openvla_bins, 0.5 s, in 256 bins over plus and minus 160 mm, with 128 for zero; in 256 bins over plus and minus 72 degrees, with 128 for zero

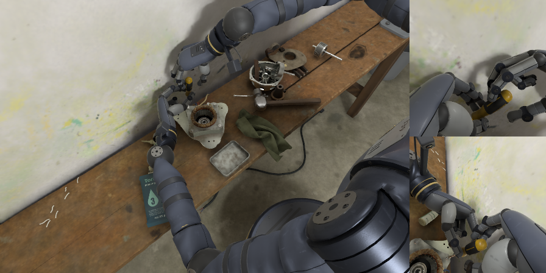R -38 -155 796, -7 43 90, -99 5 -10, 33, tips 15 23 125, 24 71 125, 6 71 125, -10 41 66, -21 39 59. L -53 -134 834, 70 -58 41, 70 66 -27, 14, tips 15 -32 125, 24 -61 125, 7 -61 125, -10 -42 56, -22 -42 51. Base. Camera 783, -3 -53 -85

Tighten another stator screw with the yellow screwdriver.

126 126 128 133 98 69 88 128 128 128 128 128 128 128 128 128 128 128 128 128 128 128 128 128 128 128 128 128 0 128 128 128 128 128 128 128 128 128 128 128 128 128 128 128 128 128 128
